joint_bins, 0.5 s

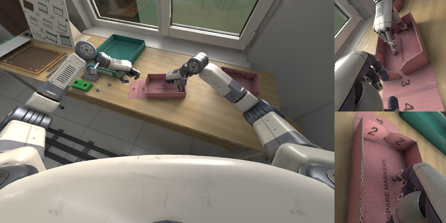R joints 51 26 -55 93 -118 68 168, 562 -26 11, 1 1 -100, 46 89 1, 72, tips 14 -14 122, 15 103 124, 6 44 74, -10 40 66, -22 39 60. L joints 49 46 -43 88 100 -72 -49, 561 188 68, 0 -21 -98, -24 95 -20, 17, tips 17 -24 107, 17 -70 107, 6 -43 74, -10 -41 66, -22 -39 60. Torso joints 553. Base. Head 0 60. Camera 113 0 517, 50 0 -87, 0 -100 0

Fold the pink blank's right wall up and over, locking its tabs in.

128 128 128 128 128 128 128 187 128 129 128 129 130 128 128 128 128 128 128 128 128 128 128 129 122 126 105 136 104 72 48 128 128 128 128 128 128 128 128 128 128 128 128 128 128 128 128 128 128 128 128 128
